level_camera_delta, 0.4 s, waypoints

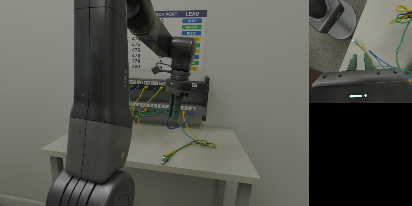R 71 183 637, -12 99 -4, -31 0 95, 20. Base. Camera 1144, 1 22 98, 100 -3 0

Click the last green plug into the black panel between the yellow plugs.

R487568476500436500500 B500500500
